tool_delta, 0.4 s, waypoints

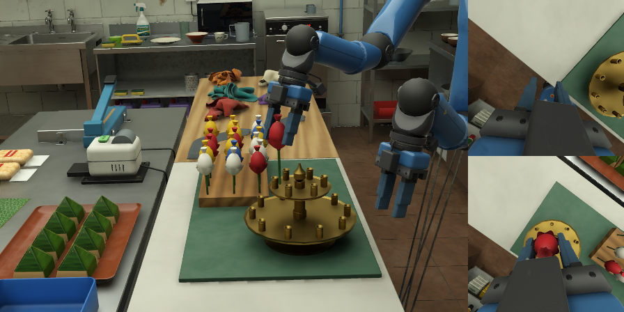R 84 436 1335, -27 93 -25, -70 -2 71, 47. L 293 520 1118, -21 97 -12, -48 0 88, 38. Base. Camera 738, -1 34 94, 100 4 0

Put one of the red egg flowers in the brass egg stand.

R504452562505500485494 L500500500500500501500 B500500500
